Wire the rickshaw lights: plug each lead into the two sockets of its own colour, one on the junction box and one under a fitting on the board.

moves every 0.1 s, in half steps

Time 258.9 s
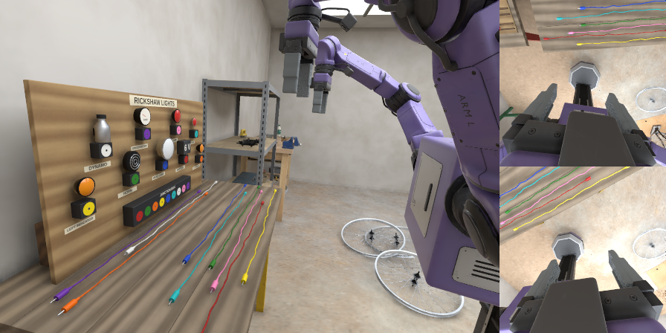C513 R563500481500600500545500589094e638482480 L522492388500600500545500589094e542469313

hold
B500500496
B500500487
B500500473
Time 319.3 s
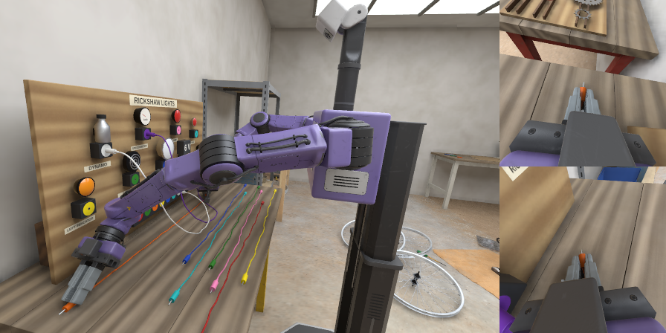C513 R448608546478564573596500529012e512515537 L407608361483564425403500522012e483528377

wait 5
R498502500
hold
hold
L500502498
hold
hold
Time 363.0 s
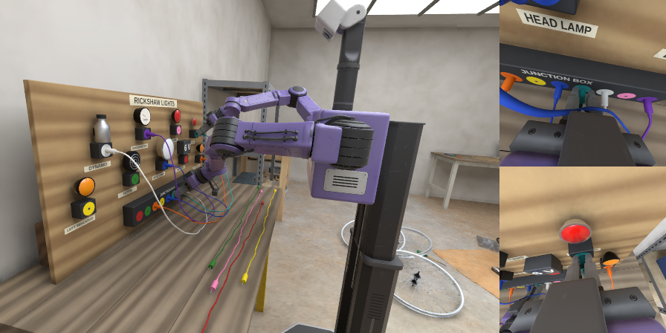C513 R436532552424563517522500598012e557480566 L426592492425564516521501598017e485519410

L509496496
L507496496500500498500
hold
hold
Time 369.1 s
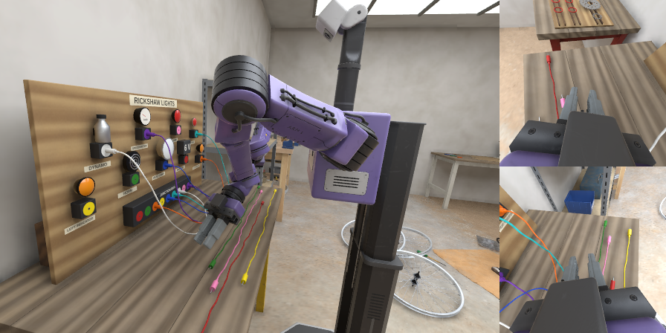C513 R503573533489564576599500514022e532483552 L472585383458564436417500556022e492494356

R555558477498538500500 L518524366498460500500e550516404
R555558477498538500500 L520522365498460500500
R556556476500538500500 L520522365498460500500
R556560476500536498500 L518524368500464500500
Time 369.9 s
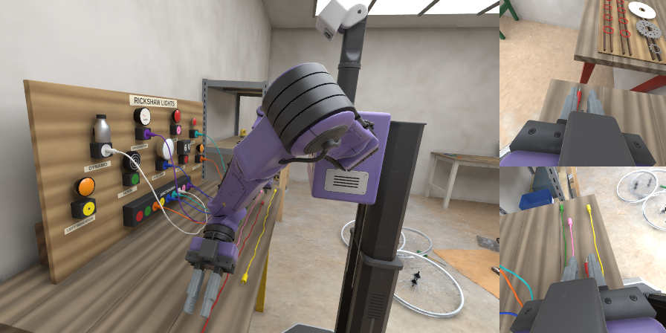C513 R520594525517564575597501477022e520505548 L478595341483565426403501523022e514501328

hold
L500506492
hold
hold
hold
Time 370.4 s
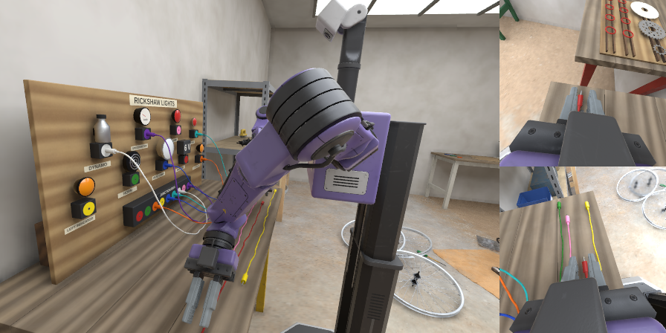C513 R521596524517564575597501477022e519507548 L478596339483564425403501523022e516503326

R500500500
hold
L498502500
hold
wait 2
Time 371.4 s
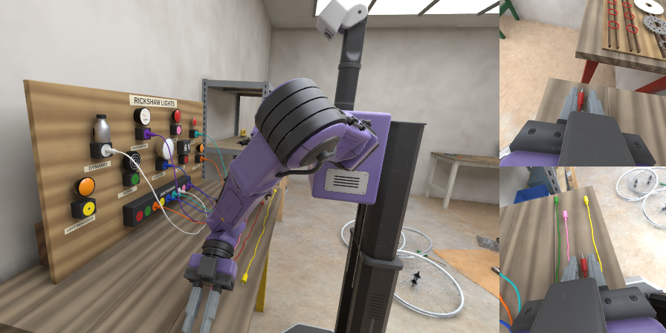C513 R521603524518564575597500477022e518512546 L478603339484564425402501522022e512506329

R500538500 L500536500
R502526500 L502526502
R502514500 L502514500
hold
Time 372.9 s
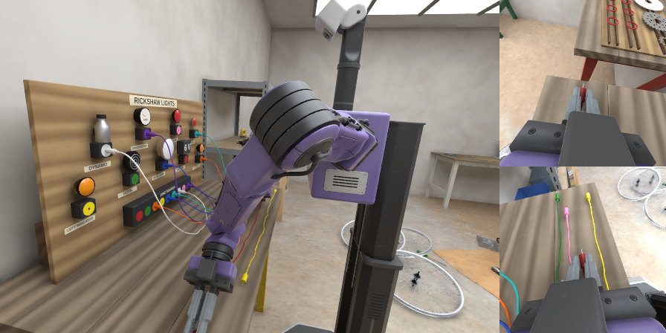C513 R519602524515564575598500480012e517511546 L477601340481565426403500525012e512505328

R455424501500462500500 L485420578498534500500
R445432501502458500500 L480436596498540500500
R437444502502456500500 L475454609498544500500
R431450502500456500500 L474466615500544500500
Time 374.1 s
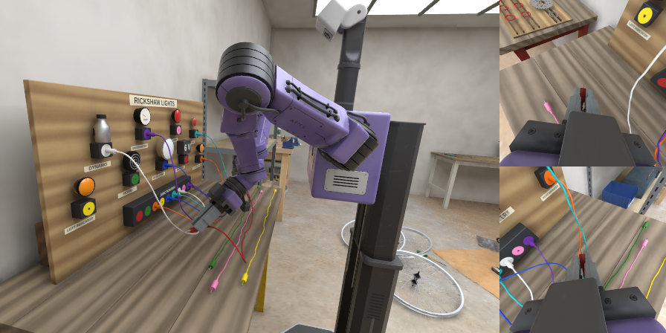C513 R484574523457564563583500556012e529483547 L465579399434564461449501586012e494489357

R427460494500456502500 L469486612502546500500e483504538
R425462495500456502500 L454494607502546500500
R425464494500456500500 L438506596500546500500
R424464497500456500500 L425516584500546500500
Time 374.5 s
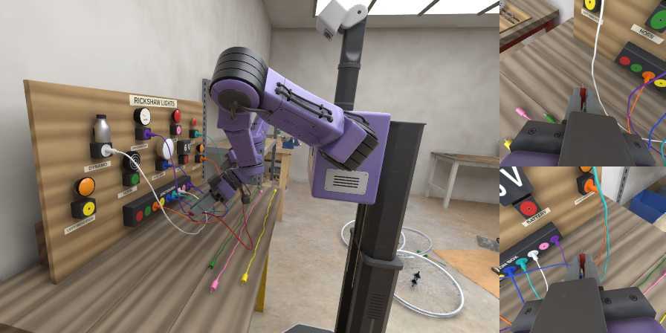C513 R470567522441564549564500577012e535481553 L458577418426564480475501597012e491490364

R424468497500456500500 L412526571502546500500
R424470497500456502500 L403532556502546500500
R424474497500456502500e527524535 L396538543502546502500e495548473
R422478497498458500500 L394542533500544502500e495550473
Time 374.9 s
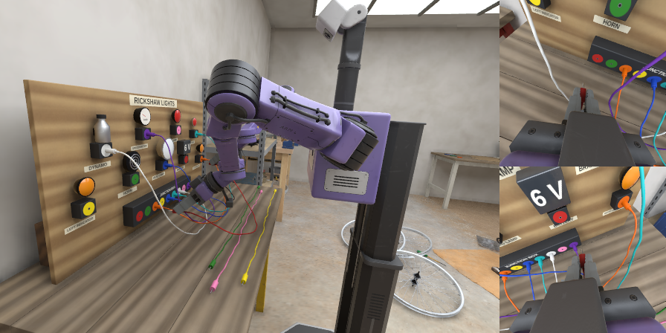C513 R457562522430564532541500591012e541482559 L442582430423564502503501600012e489496362

R415484503498462500500 L393544527500536500500
R412490507500470500500 L399540524500526500500
R421496512500482500500 L414534519502514500500
R439500510 L435524513
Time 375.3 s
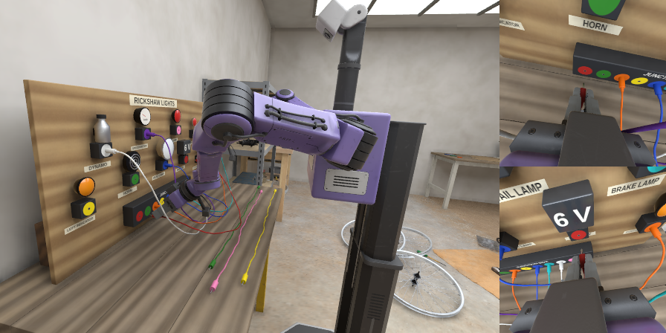C513 R441560523425564518523500597012e540486561 L425590435425564515521501598012e487503363

R465500507 L464514505
L485506499
hold
hold
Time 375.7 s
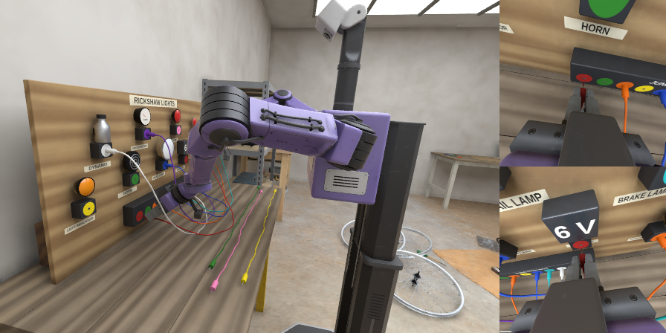C513 R437560524425564517522500598012e538487559 L420591436425564516521500598012e486505365

hold
hold
hold
hold
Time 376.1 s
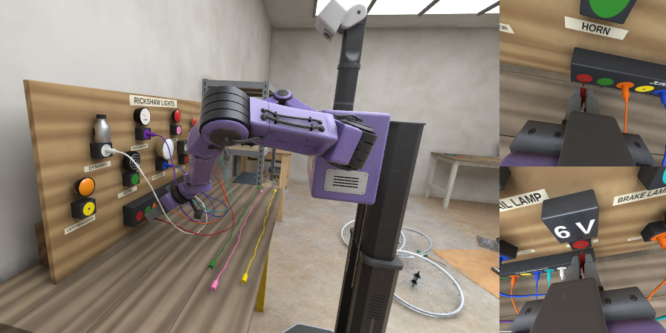C513 R437560524425564517522500598012e538487559 L420592435425564516521500598012e486505365

hold
hold
R492500502 L490500502
R482500504 L482500504
R475500505 L475500505
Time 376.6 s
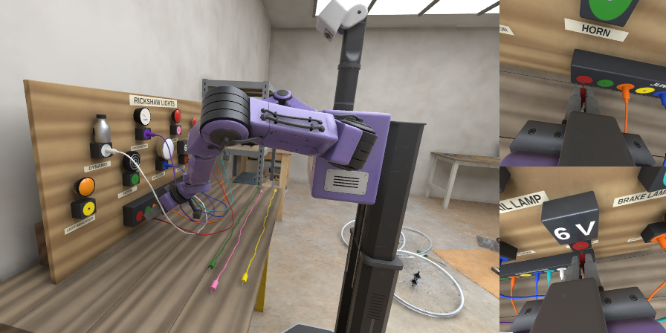C513 R436560524425564517522500597012e538487559 L419591436425564516521500598012e486505365

R470502504 L471500506
R467502507 L467500507
R463502507 L465500507e496512509
R461504508 L463502507
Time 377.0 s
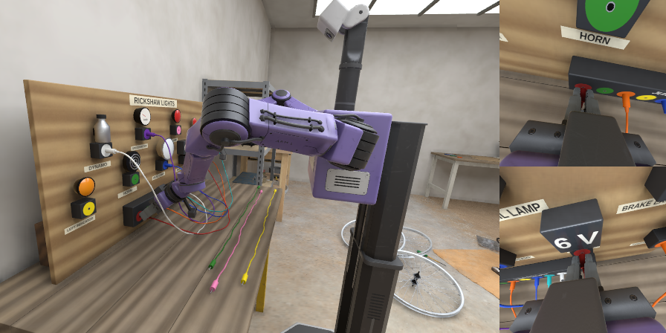C513 R432560525426565517522500598012e535487557 L415591437426565516521500598012e485506368

R457506511 L459504508
R461508510 L465506507
R469508508 L469508506
R484504503e506508511 L484504503
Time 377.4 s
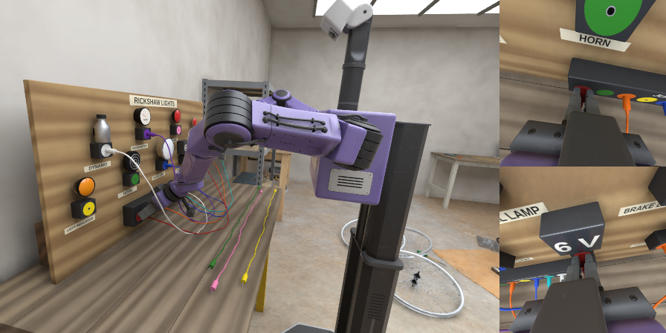C513 R431560525426566517522500597012e533488556 L414591437426566516521500598012e485508369

R502500500e518502517 L502500500
R504500499e515500513 L506500499
R504500499e507500505
Re500502502
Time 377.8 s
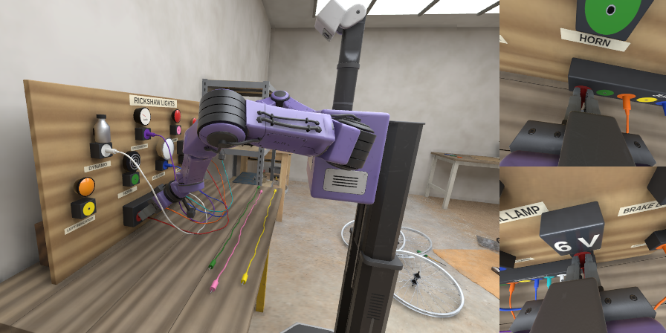C513 R431560525425564517522500598012e535488558 L414591437425564516521500598012e485507367

hold
hold
R502500500500500500510 L502500500500500500510
R502500500500500500507 L504500499500500500507
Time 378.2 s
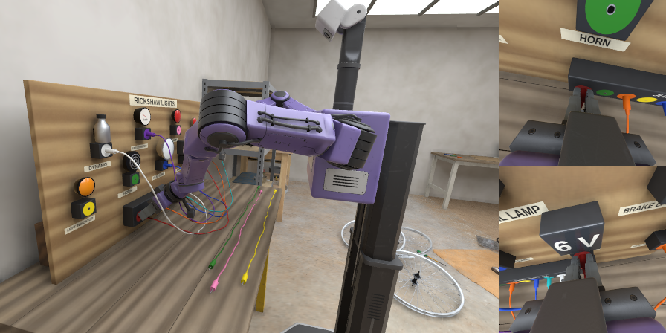C513 R431560525425564517522500598022e535488558 L414592437425564516521500598012e485507367

R502498500
hold
R506496499 L504496499
R529486494 L527486493
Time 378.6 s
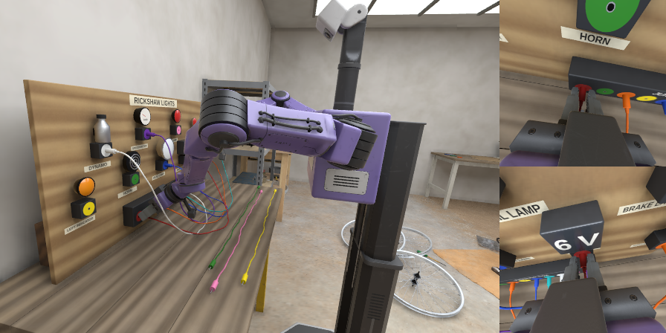C513 R432560525425564517522500598019e535488558 L415591437425564516521500598019e485507367

R559476488 L556474487
R592472482500506500500 L586464479500492500500
R612478478500516500500 L601462476500482500500e517464474
R615488483500528500500 L598468472500470500500
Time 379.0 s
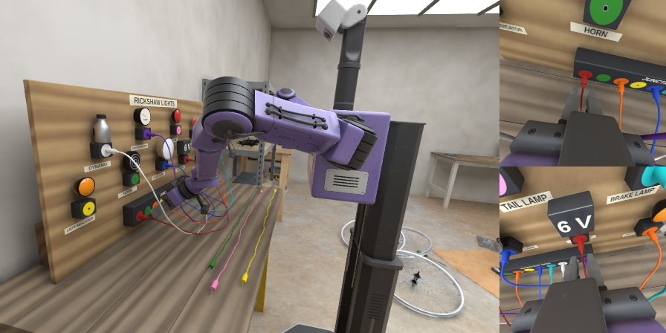C513 R445555522426564519525500597019e543484561 L427586433424564513517500599019e488501362

R609500493500538500500 L586476473500462500500
R598510511500544500500 L578480474500456500500
R593520528500546500500 L576482475498454500500
R587528548500546500500 L578480474498454500500
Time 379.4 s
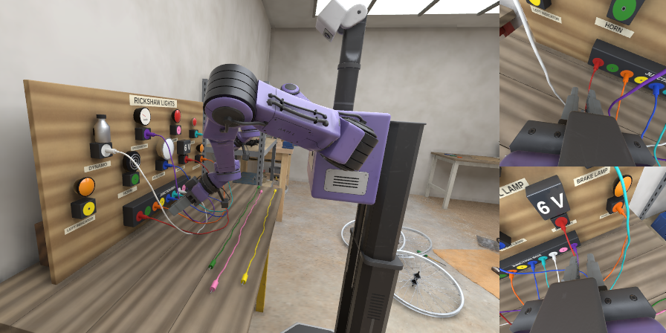C513 R464557523432564536548501588019e546479560 L442582429423564495493500600019e488495365

R581532559502546500500e504498501 L579480476498454500500
R575536567502546498500 L579478476500454500500
R569540572500546498500 L579480476500454498500
R564542575500546498500 L580480474500454498500
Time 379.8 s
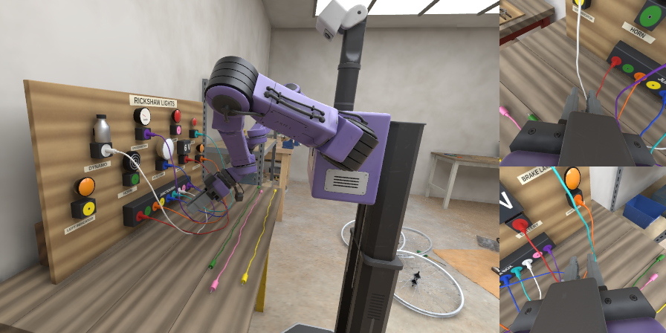C513 R477563534445564554570501571019e547479561 L457578424428564474466500594019e488491373

R560542578500546500500 L580480474498454498500e497490537
R560542578502546500500 L583480475498454500500e495496536
R558542578502546500500 L583482475500454500500
R558542576500546500500 L584484473500454500500
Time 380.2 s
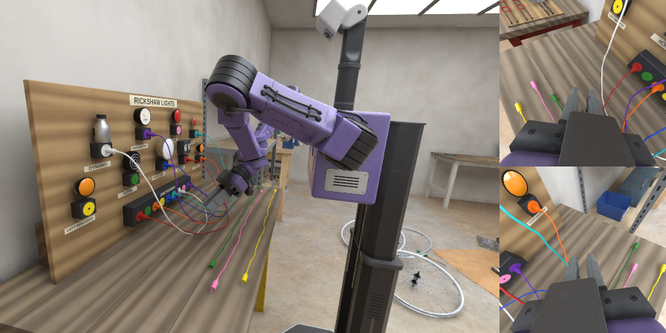C513 R488570548462564567587501549019e548481563 L471575420438564455441500581019e487490379

R558542576500546500503 L582488469500454500503
R558542574500546500500e513530522 L581496465498454500500
R560542574500546498500e515532524 L571508459500454498500
R560542574500546498500e517532525 L544528456500454498500
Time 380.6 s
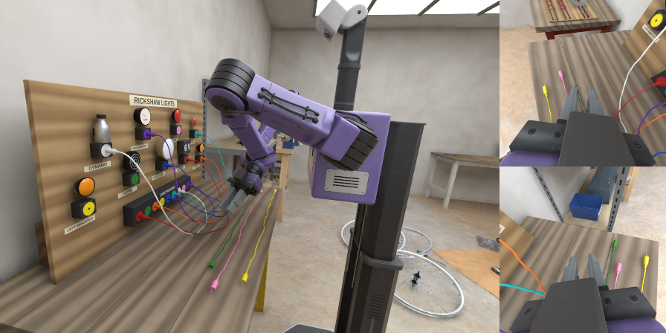C513 R499578562483564575598501522022e550486566 L485574414453564440421500562022e487491382

R560540574500546500500e519530523 L511546455500454500500
R557542570500544500500e518530521 L484556458498454500500
R557544570500544500500e521534522 L468560464500456500500
R557546572500540500500e525538524 L459564467500458500500
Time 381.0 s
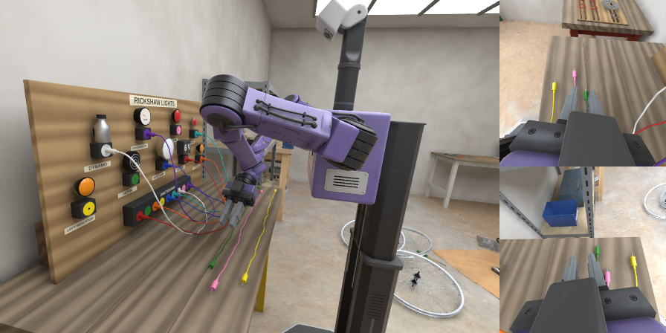C513 R509586575504565576600501494022e554492571 L485583406472564429407500537022e484500378

R557550572502536500500e529540525 L457568470500464500500
R547550560502522500500e522536518 L463564477500476500500
R533546542500512500500 L472554483
R518528521 L484534491
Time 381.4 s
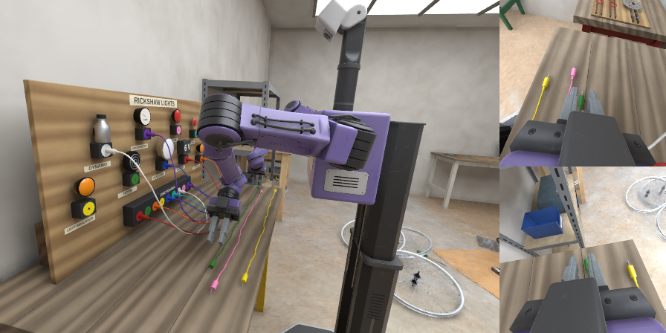C513 R518595586517564575597500478022e558498574 L478594402485564425402501521022e483509376

R508512509500500500500
hold
L500500500
R500500498
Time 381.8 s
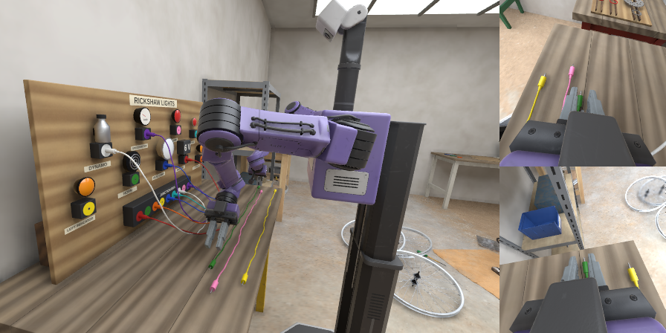C513 R519596587517564575597500478022e559499575 L477596401484564425402500521022e483510375

R500504498 L500504500
R500526498 L500524500500498500500
R498546500 L500548500
R498556500 L500556502
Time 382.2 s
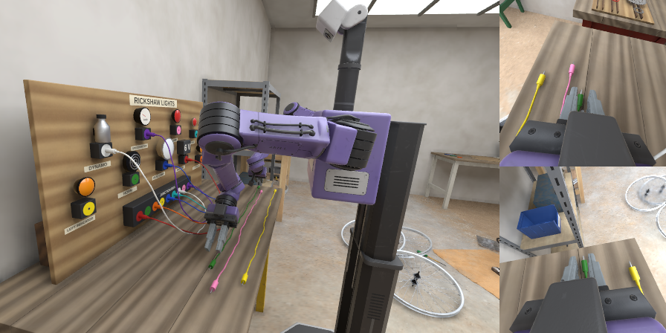C513 R519600587517564575597500477022e556501574 L477600401485564425402500520022e482513376

R498550500 L500550502
R500538500 L500538502
R500526500 L500526500
L502514500
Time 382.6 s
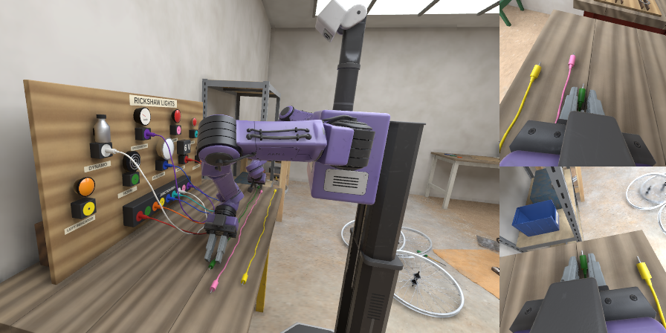C513 R519608587517564575597500477022e552506574 L477608401485564425402501520022e482519378

R500506498 L500506500
hold
R500502500500500500478 L500502500500500500478
hold
